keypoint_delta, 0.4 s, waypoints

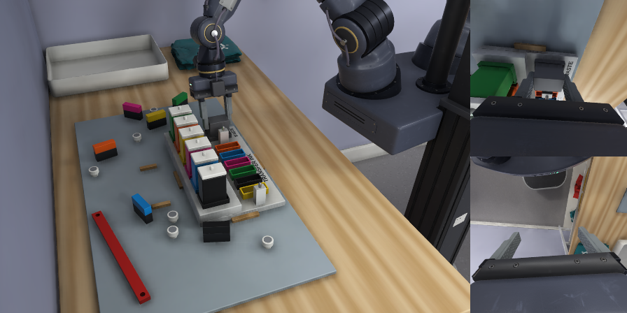R 327 262 1292, 0 100 0, -87 0 -50, 110. L -45 580 938, 9 97 -23, 94 0 35, 51. Base. Camera 644, 0 59 81, 100 0 0

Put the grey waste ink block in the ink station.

R500500500500500500500500500 L500506500510501503489501495 B500500500
